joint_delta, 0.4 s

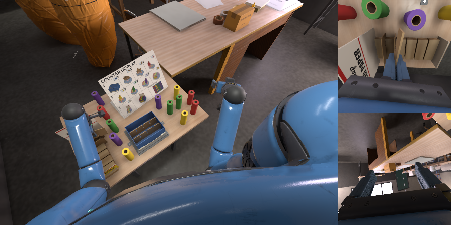R joints 31 -3 133 0 -78 0, 475 -457 1190, 68 -42 -60, 52 85 0, 94. L joints 3 13 102 -6 -112 91, 506 259 1038, 3 10 -99, -99 -11 -4, 7. Torso joints 845. Base. Camera 94 -22 1755, 48 -17 -86, -34 -94 0

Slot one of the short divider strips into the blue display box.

R500500501500500500500 L405535472521493436493 B500500500
